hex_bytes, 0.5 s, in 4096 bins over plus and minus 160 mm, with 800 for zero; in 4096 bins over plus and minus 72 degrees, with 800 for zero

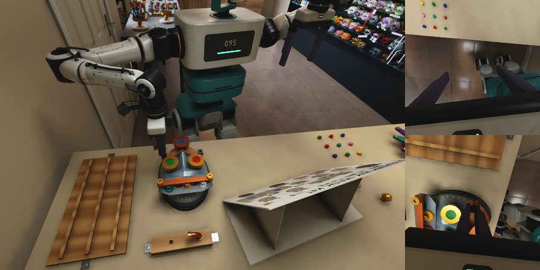R -121 511 435, 0 100 0, -16 0 99, 12. L 378 296 726, 0 100 0, -93 0 -38, 128. Base. Camera 610, 3 70 71, 100 -4 0

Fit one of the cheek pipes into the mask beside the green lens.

7FE7FF840800800800CAF800800800800800800000800800800
